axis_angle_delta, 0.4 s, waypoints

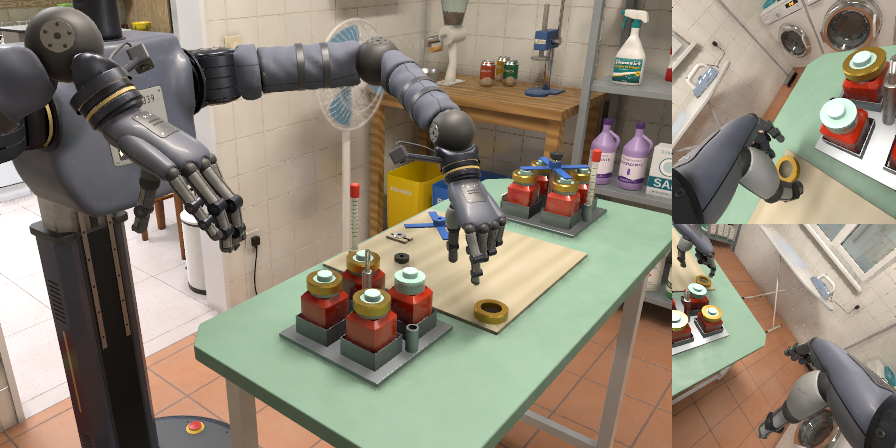R 489 -224 287, 1 0 -100, 94 34 1, 96, tips 15 -12 123, 21 106 124, 4 106 125, -13 107 122, -28 104 102. L 630 212 100, 0 0 -100, -78 62 0, 43, tips 15 -7 124, 15 -87 125, 6 -44 74, -10 -40 66, -21 -39 59. Base. Camera 990 -634 557, -54 74 -39, 81 59 -1

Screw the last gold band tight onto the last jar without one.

right position: 0.0 0.0 0.0
left position: 2.9 1.6 -3.3; rotation: 0.01 -0.01 1.00 26.0; gripper: 4.3; thumb: 0.0 0.0 0.0; index: 0.0 0.0 0.0; middle: 0.0 0.0 -0.1; ring: 0.0 0.0 0.0; little: 0.0 0.0 0.0
base: 0.0 0.0 0.0
